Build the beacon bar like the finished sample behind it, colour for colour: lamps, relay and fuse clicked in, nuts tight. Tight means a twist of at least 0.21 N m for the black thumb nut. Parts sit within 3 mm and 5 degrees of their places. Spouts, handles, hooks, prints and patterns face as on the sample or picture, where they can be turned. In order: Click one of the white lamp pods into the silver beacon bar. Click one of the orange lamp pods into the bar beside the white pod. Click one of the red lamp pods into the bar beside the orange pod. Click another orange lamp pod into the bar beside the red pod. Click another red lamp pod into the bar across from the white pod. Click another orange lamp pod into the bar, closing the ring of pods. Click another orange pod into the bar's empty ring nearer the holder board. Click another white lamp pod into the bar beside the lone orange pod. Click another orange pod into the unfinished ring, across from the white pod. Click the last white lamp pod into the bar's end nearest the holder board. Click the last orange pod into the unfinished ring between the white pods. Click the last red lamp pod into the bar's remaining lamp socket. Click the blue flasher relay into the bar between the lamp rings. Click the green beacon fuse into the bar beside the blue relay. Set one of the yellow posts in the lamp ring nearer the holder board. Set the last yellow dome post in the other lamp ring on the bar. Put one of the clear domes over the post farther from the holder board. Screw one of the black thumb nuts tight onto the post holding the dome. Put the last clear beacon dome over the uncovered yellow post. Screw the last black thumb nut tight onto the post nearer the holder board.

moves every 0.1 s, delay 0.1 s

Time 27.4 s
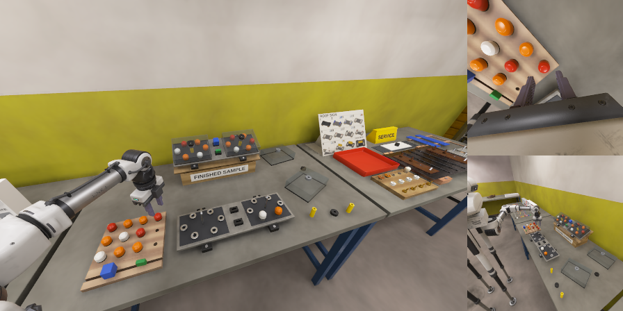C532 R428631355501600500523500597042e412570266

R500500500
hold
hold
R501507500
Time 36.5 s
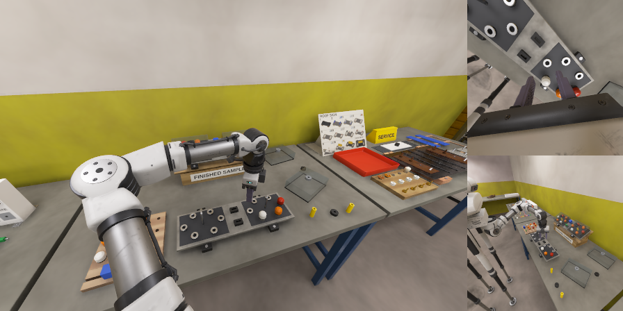C532 R518614357500600500527500596042e440555309

R446504482499502500500
R446504482500502500500
R446504482500502501500
R445504482500502501500e473508453
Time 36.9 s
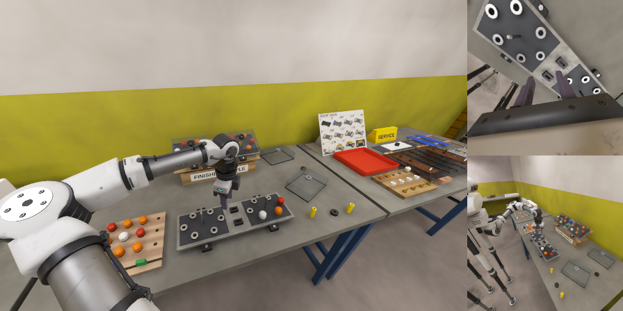C532 R496616350500600500530500595042e425558292

R445504482e478506453
R446504481499502500500e480508452
R446504481499502500500e483511453
R446505482500502500500e486513454
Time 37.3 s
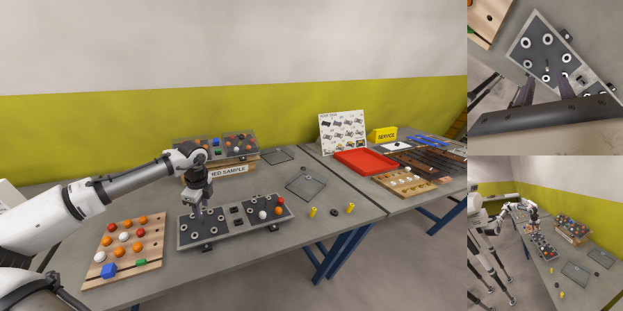C532 R474617342500600500533500595042e415562273

R446505482500502501500e490510456
R446506482e492511457
R446507482499502500500e495511461
R446510482e497511463
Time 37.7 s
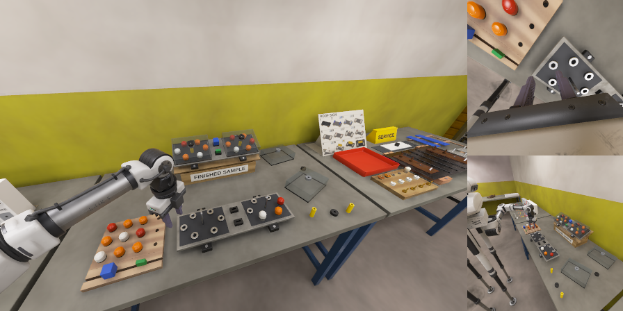C532 R452619335500600500535500594042e411567255

R447512482500502500500
R450516483500502501500
R455520485500502501500
R468522490
